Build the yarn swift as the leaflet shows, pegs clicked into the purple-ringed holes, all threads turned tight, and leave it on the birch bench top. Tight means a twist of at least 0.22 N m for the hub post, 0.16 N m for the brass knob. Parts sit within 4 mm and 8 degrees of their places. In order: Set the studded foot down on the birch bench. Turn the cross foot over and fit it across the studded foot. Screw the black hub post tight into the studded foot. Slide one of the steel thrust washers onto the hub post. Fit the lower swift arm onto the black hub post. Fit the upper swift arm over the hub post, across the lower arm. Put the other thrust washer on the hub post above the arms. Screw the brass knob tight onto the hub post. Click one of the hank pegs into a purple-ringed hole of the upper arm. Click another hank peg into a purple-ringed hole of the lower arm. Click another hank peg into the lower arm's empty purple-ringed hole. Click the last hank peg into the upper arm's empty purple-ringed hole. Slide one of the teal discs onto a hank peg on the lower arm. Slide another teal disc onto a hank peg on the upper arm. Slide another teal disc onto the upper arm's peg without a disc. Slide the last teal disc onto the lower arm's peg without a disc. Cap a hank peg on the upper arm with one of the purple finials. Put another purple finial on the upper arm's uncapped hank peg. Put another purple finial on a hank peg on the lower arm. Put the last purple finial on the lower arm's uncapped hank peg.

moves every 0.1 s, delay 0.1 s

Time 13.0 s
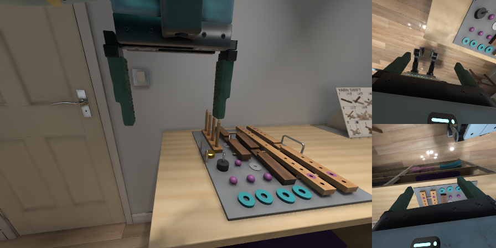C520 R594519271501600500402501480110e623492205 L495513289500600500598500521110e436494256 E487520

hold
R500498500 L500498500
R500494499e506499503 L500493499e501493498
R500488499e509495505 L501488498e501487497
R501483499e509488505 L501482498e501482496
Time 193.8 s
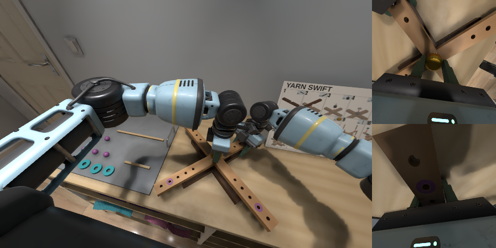C543 R558620330479597489546500411040e602559267 L527601314500600499462499408041e450540313 E514543

L500500500501553500500
L500500500501544500500
L500500500500534500500e499498500
L500500500500529499500
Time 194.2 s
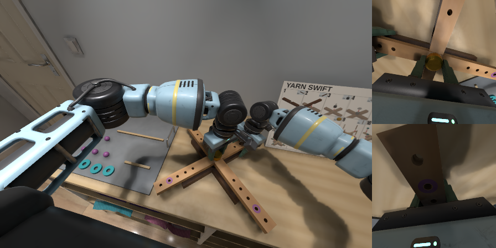C543 R558620330479597489546500411040e602559267 L527601314500600500409499459041e450540313 E514543

L500500500500527499500
L500500500500527500500
L500500500500528500500
L500500500500528499500
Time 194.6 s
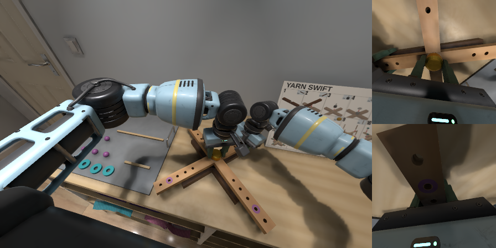C543 R558620330479597489546500411040e602559267 L527601314499600500400499493041e450541313 E514543

L500500500500526499500
L500500500500518500500
L501500500500510500500e500497500
hold
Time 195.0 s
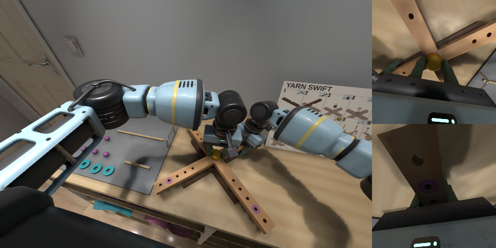C543 R558620330479597489546500411040e602558267 L527601314500600500403500522041e450541313 E514543

hold
hold
L500500500500513499500
L500500500500523499500
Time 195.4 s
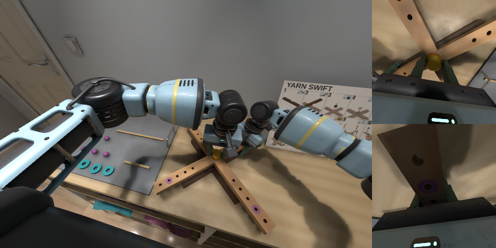C543 R558619330479597489546500411040e603558267 L527601314500600500405500530041e450540313 E514543

L500500500500525500500
L501500500500521500500
L501500500500514500500
hold
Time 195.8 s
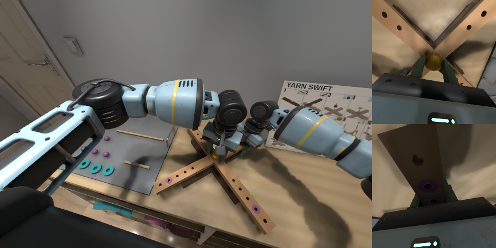C543 R558619330479597489546500411040e603558267 L527601314500600500416500554041e450541313 E514543

hold
R499500500500500500516 L500500500500502500513
hold
R500500500
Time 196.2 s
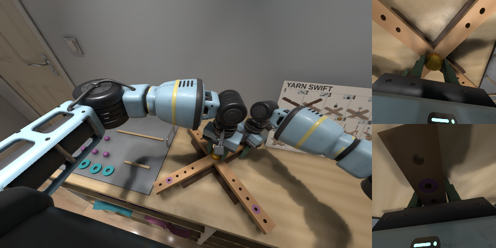C543 R558619330479597489546500411056e602558267 L527601314500600500418500557054e450541313 E514543

L500500500500500500500
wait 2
R504485502 L499486501
R507469503 L495473502500497500486e494483500
R510457504 L481477507498484501500e483486502
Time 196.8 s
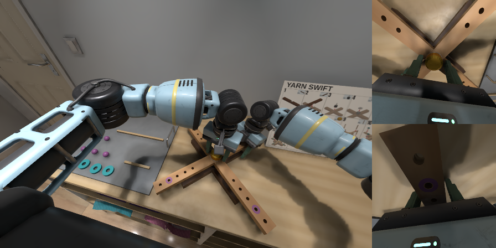C543 R559615330479597489546500411056e603555267 L526597314500600500418500557054e449538313 E514543

R511453502 L466490512495469502500e469493503
R514451494 L457498517493461502500
R517449486 L456499518493459501500
R519451478 L456502516492458500500
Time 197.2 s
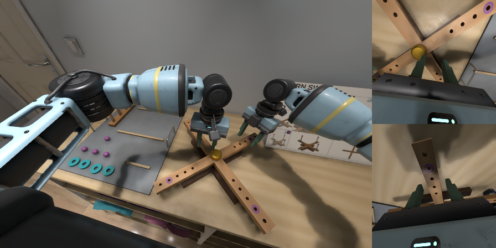C543 R564595329478597489546500411056e608546265 L512593320499600492401501514040e434538314 E514543

R520450474 L458500516493459499500e452502496
R524455469e526480476 L457500518493459498500e452501493
R528462465e528483471 L458500518493459497500e451502489
R532472460e529490465 L458500518494459496500
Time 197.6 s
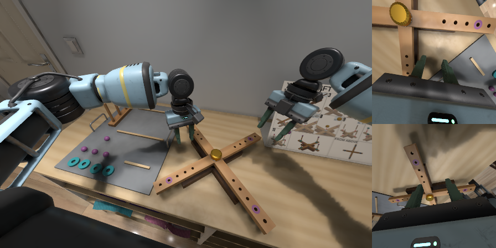C543 R572576319478597489546500411056e616539257 L496593327508599485408501460040e418538313 E514543

R535480456e530495460 L458500519495459496500
R538490453e530501455 L458501520495459495500
R538497453e527504453 L458501520496460494500
R538499453e524503449 L458499522498459493500
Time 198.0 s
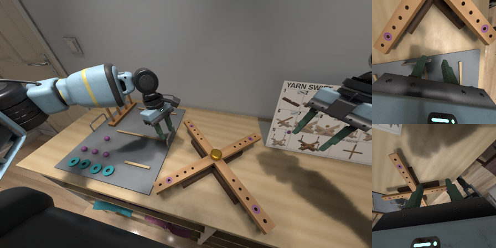C543 R587567301478597489546500411056e629537240 L478593335523596486448500414040e397540306 E514543

R537501453 L458500521499459493500
R537501454 L457500522499460493500
R535501457 L456501523500460493500
R527501466 L455500524501459493500
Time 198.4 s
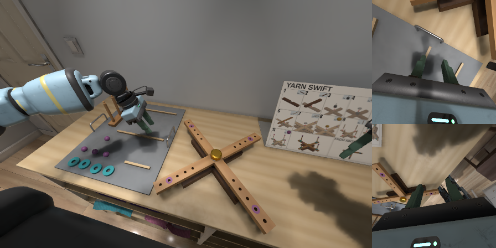C543 R603567280478597489546501411056e637539218 L459593344537593503507500400040e379542294 E514543

R518500478 L455500523502459494500
R509500490 L454500524504458494500
L454501524505458495500
L453501523505459496500
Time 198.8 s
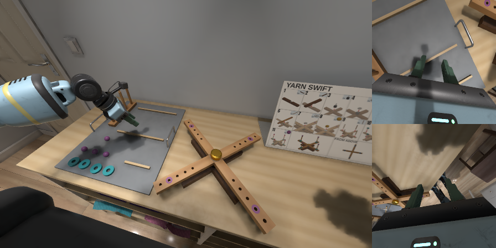C543 R611567270478597489546500411056e639540206 L440593355536589530564500423040e368543282 E514543

L451500523505459496500
R500500500 L450499522506459497500e494498491
L451499521506459498500
L455499519506462499500
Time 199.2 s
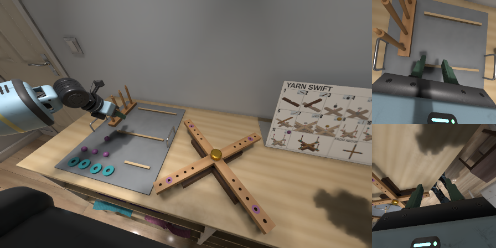C543 R611567270478597489546500411056e639540206 L419593365514584553596500474040e363543275 E514543

L460500516506467500500
L472500511504477500500
L484500506502487500500
L493500502501494500500
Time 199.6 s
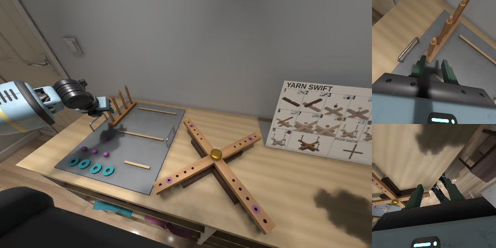C543 R611566269479597489546500411056e639540206 L401593372487579560597499522040e364544277 E514543

hold
hold
hold
hold
L499508506499500501500
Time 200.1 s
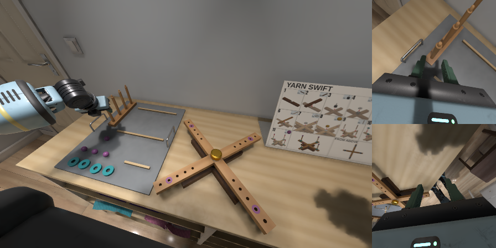C543 R611566270479597489546500411056e639540206 L400593372485579560597499526040e364544277 E514543

L497516512
L496519514499501501500
L496517513
L497515511
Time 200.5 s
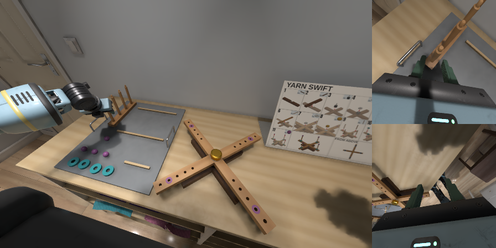C543 R611566270479597489546500411056e639540206 L399599377484579559597501525040e366545280 E514543

L497513510e506500508
L499508506
hold
hold
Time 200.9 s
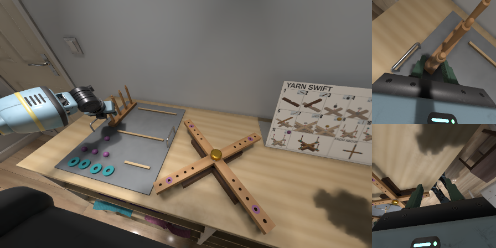C543 R611567270479597489546500411056e639540206 L398604380484579559597501525040e368546283 E514543

L500500500500500500460
hold
L500500500
hold
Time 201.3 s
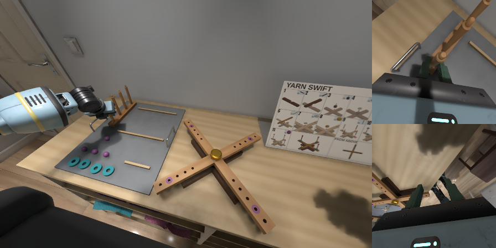C543 R611567270479597489546500411056e639540206 L398604380484579559597501525013e369546283 E514543

hold
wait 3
L500488500
L502476499
L514475497500502500500
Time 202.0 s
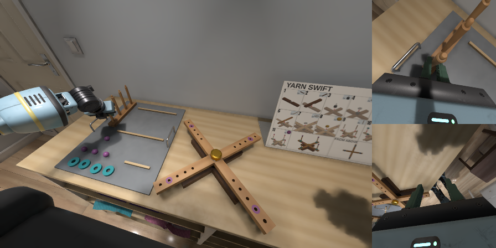C543 R611567270479597489546500411056e639540206 L398600380484579559597501525013e368545282 E514543

L528481494500505500500
L543486491500507500500
L553490488500509500500
L558491487500510500500e512495514
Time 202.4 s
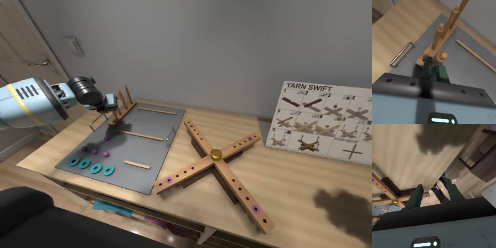C543 R611567270479597489546500411056e639540206 L412593377489579560599501517013e370544285 E514543

L557492487500510500500e514494516
L557492487500510500500e517495518
L558493487499511500500e519498519
L558490488500511499500e522496520
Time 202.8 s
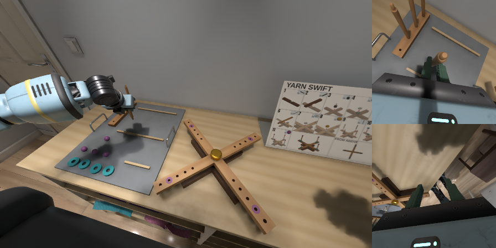C543 R611567270479597489546500411056e639540206 L434590372497579561600501504013e375542290 E514543

L557493487500510500500e525496521
L557492486500510500500e527497521
L557491486500510499500e529495520
L557493486500510499500e532497520
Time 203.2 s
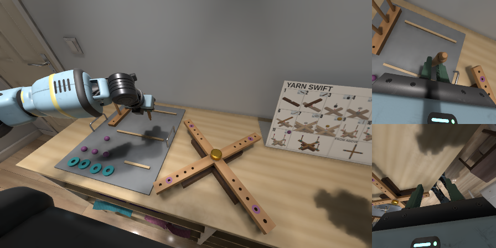C543 R611566269479597489546500411056e639539206 L462585365507579560599501487013e389540301 E514543

L558493487500510500500e533495519
L557497487500511500500e536497518
L558496486500511500500e537496516
L557499486500510500500e540499515
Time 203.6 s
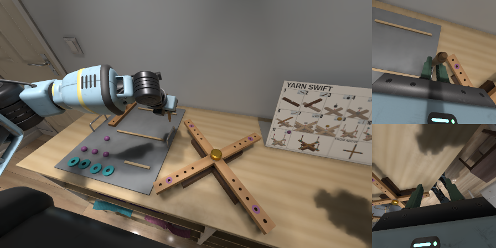C543 R611566270479597489546500411056e639540206 L483583360516579559596501473013e401539307 E514543

L557499486500510500500e541500513
L557501486500510499500e543502511
L558501486500510499500e543499508
L557502486500510500500
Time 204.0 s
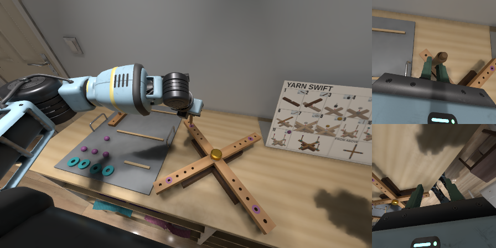C543 R611566269479597489546500411056e639540206 L508583353525579556591500459013e419538313 E514543

L558501486501511500500
L557502486500510499500
L557501486500510499500e546501498
L557501485500510500500e546501495
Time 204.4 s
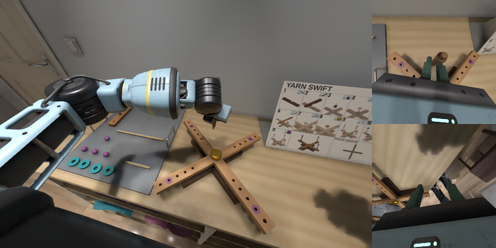C543 R611567270479597489546500411056e639540206 L533584347533579551584500446013e438540314 E514543

L557501485501510500500e547503492
L555501486501510499500e545502489
L550501488500509499500
L537501491500507499500
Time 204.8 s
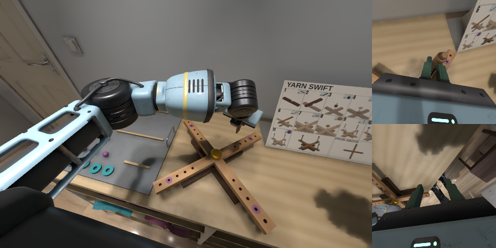C543 R611566269479597489546500411056e639540206 L558584341540579546575500434013e459540311 E514543

L522502494500504500500
L510500498
hold
hold
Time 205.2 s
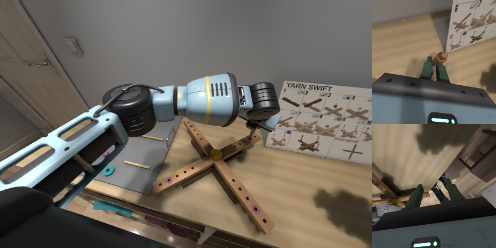C543 R611567270479597489546500411056e639540206 L569585338543579543570500429013e469541307 E514543

hold
hold
L500504497
L500507494500500499500
L500508496
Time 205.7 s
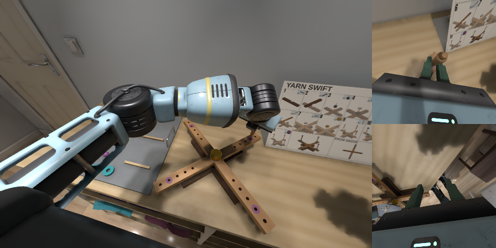C543 R611567270478597489546500411056e639540206 L569586337544579543570500429013e468542307 E514543

L500506499
L501505501
L502504502
L501506502
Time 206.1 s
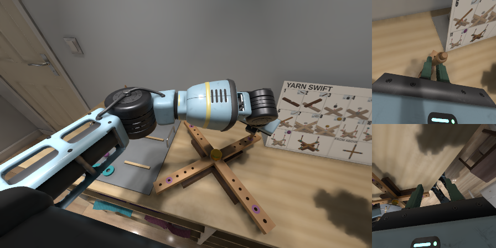C543 R611567270479597489546500411056e639540206 L570589337544579543570499429013e469544307 E514543

L500507500
hold
hold
hold
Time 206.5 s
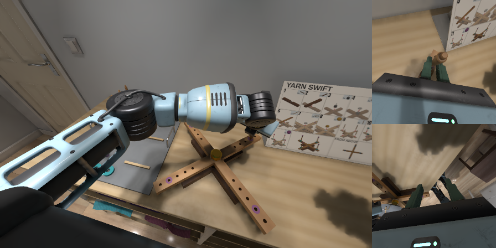C543 R611567270478597489546500411056e639540206 L570590337544578543570499429013e469545307 E514543

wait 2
L500506500
L501511501
L501512501
L501510501e502502499
L501511500
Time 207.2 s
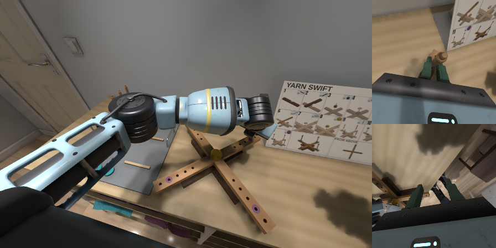C543 R611567270479597489546500411056e639540206 L570594337544579543570499429013e469547307 E514543

L501514500
L501514500
L500512500499501501500
L499506500
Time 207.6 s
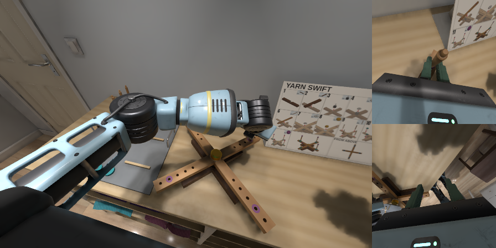C543 R611567270479597489546500411056e639540206 L570595338545577545571500429013e470547307 E514543

L499499500
L497493499
L496489498
L497491498
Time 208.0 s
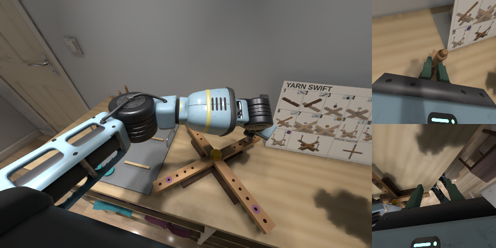C543 R611567270478597489546500411056e639540206 L570593337545578544570500429013e468546307 E514543

hold
L499497499
hold
hold
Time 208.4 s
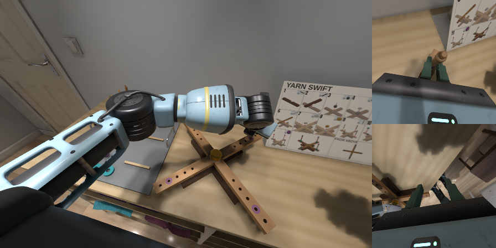C543 R611567270478597489546500411056e639540206 L569592337545578544570500429012e468545307 E514543

hold
hold
L500503500
L500506501499499501500
L500505501
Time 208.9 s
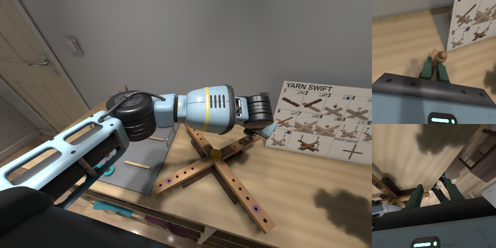C543 R611567270479597489546500411056e639540206 L569592337544579543570500429012e469546307 E514543

L500503500500499500528
hold
hold
hold
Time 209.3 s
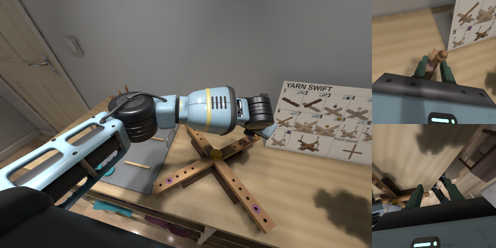C543 R611567270479597489546500411056e639540206 L569593337544579544571500430040e469546307 E514543

hold
hold
L492489494
L482479491500499500500e482484508
L466482499500494500500e472485511
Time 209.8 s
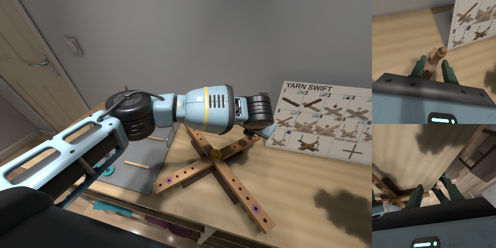C543 R611567270478597489546500411056e639540206 L567590336544578544571500430040e467546307 E514543

L452493511500488500500e464492512
L445500519500485500500e459497511
L443502521500484500500e459498509
L443503521500483500500e460499506
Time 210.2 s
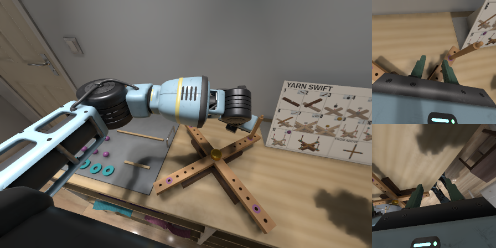C543 R611566269478597489546500411056e639540206 L544587342534578552584500446040e448540313 E514543

L443503521499483500500e461500504
R500500500 L443501521500484500500e461499502
L443504520500484501500e462501500
L442502521500484501500e463500498
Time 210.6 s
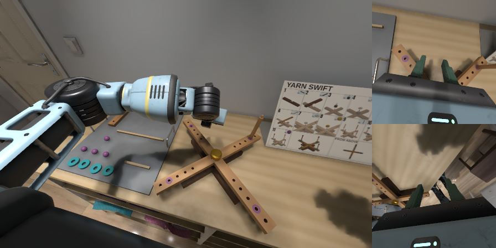C543 R611566269478597489546500411056e639540206 L522588350522578558594499465040e435540314 E514543

L442503520499484500500e463500496
L442503520499483500500e465501495
L443503520500483500500e468501494
L443503520500484501500e467501492
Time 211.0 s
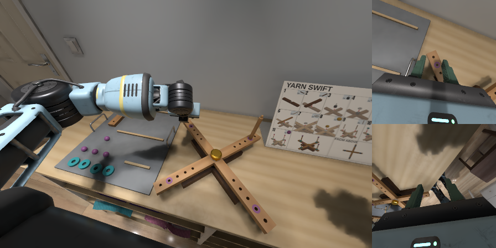C543 R611567270478597489546500411056e639539206 L497589359507579561599499489040e419541313 E514543

L443502520500484500500e469501491
L442502520500483500500e470501490
L443503519500484500500e473502490
L443502519500484500500e474501489
